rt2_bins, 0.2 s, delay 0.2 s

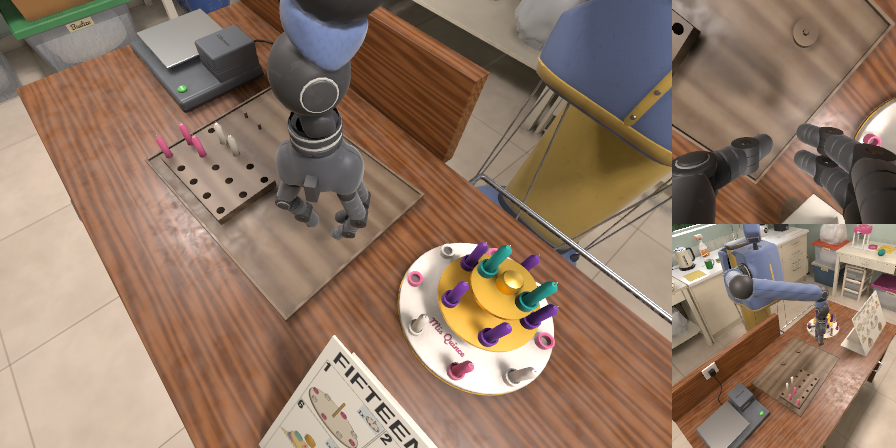R 770 -66 133, -2 2 -100, -74 67 3, 23, tips 0 -23 177, 15 22 179, -15 22 178. Camera 898 178 594, -26 -43 -86, -85 52 0

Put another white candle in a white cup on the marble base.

0 135 93 126 128 127 132 217 128 128 128 128 128 128 128 128 128
